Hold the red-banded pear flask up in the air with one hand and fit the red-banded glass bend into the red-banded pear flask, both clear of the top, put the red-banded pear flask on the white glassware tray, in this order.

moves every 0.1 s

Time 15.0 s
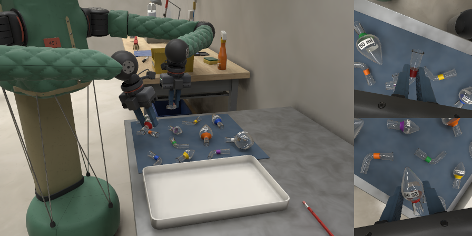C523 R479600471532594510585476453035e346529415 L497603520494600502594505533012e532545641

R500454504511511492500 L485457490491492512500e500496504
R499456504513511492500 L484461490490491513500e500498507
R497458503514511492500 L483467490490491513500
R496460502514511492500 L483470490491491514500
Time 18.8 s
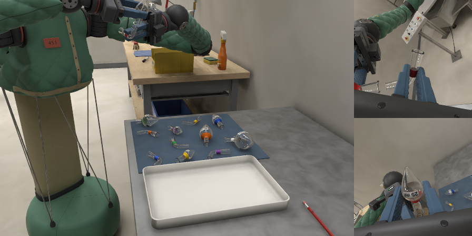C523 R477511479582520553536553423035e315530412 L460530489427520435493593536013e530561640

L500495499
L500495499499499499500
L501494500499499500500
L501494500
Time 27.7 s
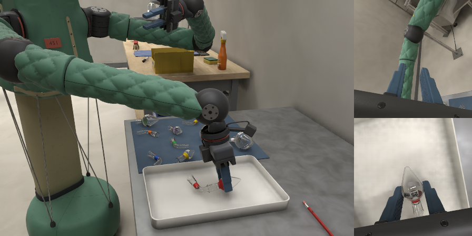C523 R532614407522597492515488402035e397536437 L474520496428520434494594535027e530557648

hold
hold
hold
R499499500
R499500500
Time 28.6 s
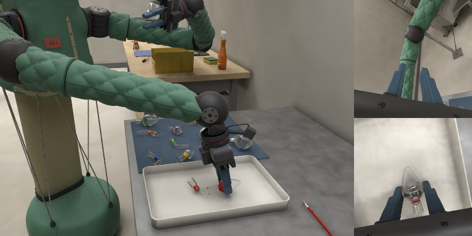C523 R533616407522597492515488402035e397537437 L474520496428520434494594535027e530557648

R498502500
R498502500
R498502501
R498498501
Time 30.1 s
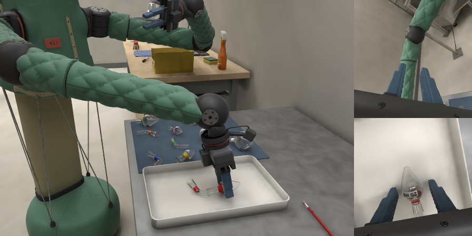C523 R533617407522597492515489402057e397538438 L474520496428520434494594535027e530557648

R498484501
R497475501
R495468502
R491462505
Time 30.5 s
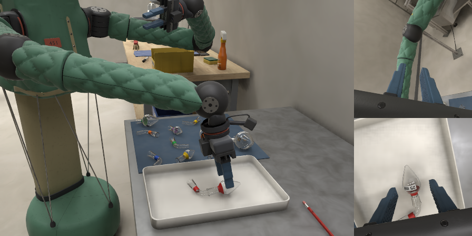C523 R532608408522597492515488402057e395533436 L474520496428520434494594535027e530557648

R487461507
R484460509
R484467509
R488475507
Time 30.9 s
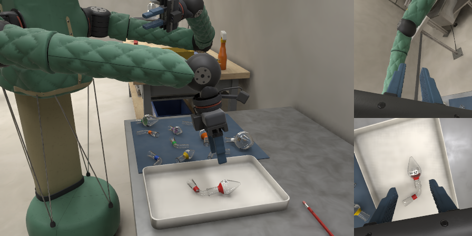C523 R527594411522597492515488402057e388524432 L474520496428520434494594535027e530557648

R493486504
R497493502
hold
hold
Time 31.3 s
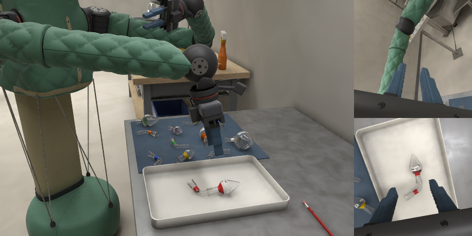C523 R525590412522597492515488402057e386522431 L474520496428520434494594535027e530557648

hold
hold
R498498500
R497498499
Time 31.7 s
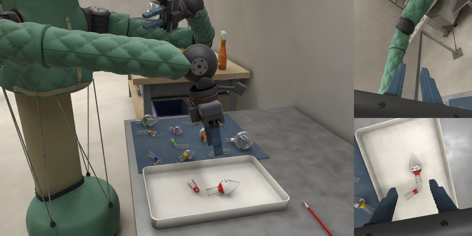C523 R525590412522597492515489402057e386522431 L474520496428520434494594535027e530557648

R496497499
hold
R498498500
hold
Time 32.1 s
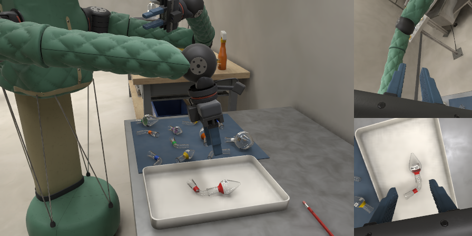C523 R525589412522597492515489402057e386522430 L474520496428520434494594535027e530557648

hold
hold
hold
hold
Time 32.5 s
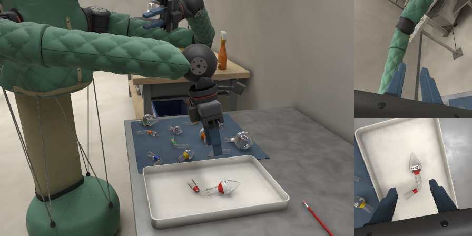C523 R525589412522597492515489402057e386522430 L474520496428520434494594535027e530557648

hold
hold
hold
hold
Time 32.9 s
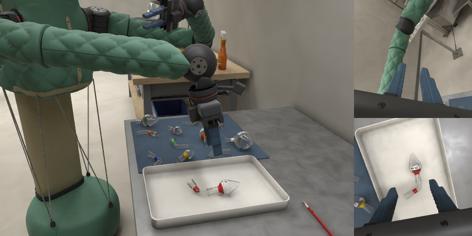C523 R525589412522597492515489402057e386522430 L474520496428520434494594535027e530557648

done
